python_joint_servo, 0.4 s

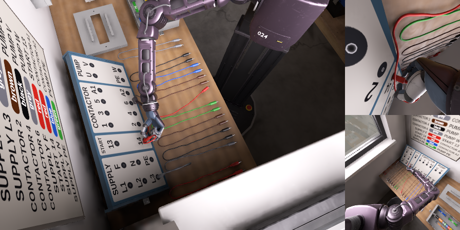R joints 49 59 -80 83 -10 9 -43, 592 -252 76, 99 9 -7, -11 78 -61, 10, tips 14 23 91, 14 56 92, 5 37 63, -8 34 57, -18 33 50. Torso joints 742. Base. Camera 760 -109 958, -32 -11 -94, -43 90 4
arm.servo_j([0.863, 1.030, -1.397, 1.450, -0.167, 0.159, -0.749])
arm.gripper.move(0.010)
arm.move_thumb(0.014, 0.023, 0.091)
arm.move_index(0.014, 0.056, 0.092)
arm.move_middle(0.005, 0.037, 0.063)
arm.move_ring(-0.008, 0.034, 0.057)
arm.move_little(-0.018, 0.033, 0.050)
torso.move(0.742)
base.move(0.000, 0.000, 0.000)

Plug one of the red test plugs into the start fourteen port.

arm.servo_j([0.808, 1.138, -1.366, 1.662, -0.167, 0.056, -0.753])
arm.move_index(0.014, 0.055, 0.092)
arm.move_ring(-0.008, 0.034, 0.056)
arm.move_little(-0.018, 0.033, 0.049)
